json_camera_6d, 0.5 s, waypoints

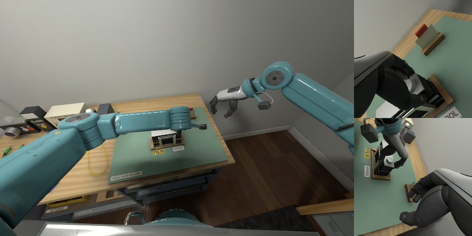R 188 -21 509, 0 67 74, -85 -39 35, 34, tips 15 22 124, 21 72 126, 4 71 125. L 0 59 577, -4 68 73, 16 72 -67, 36, tips 15 -22 124, 21 -72 125, 4 -73 125. Base. Head 2 48. Camera 557, 0 -67 -74
{"right": {"position": [0.188, -0.021, 0.509], "rotation": [-0.522, 0.631, -0.574, -0.853, -0.385, 0.352], "gripper": 0.034, "thumb": [0.015, 0.022, 0.124], "index": [0.021, 0.072, 0.126], "middle": [0.004, 0.071, 0.125]}, "left": {"position": [0.000, 0.059, 0.577], "rotation": [0.986, -0.094, 0.137, 0.162, 0.723, -0.671], "gripper": 0.036, "thumb": [0.015, -0.022, 0.124], "index": [0.021, -0.072, 0.125], "middle": [0.004, -0.073, 0.125]}, "base": [0.000, 0.000, 0.000], "head": [0.027, 0.832]}

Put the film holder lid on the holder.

{"right": {"position": [0.188, -0.021, 0.509], "rotation": [-0.522, 0.631, -0.574, -0.853, -0.385, 0.352], "gripper": 0.034, "thumb": [0.015, 0.022, 0.124], "index": [0.021, 0.072, 0.125], "middle": [0.004, 0.071, 0.125]}, "left": {"position": [0.001, 0.064, 0.582], "rotation": [0.986, -0.093, 0.137, 0.162, 0.723, -0.671], "gripper": 0.021, "thumb": [0.015, -0.036, 0.121], "index": [0.021, -0.062, 0.124], "middle": [0.004, -0.068, 0.124]}, "base": [0.000, 0.000, 0.000], "head": [0.030, 0.832]}
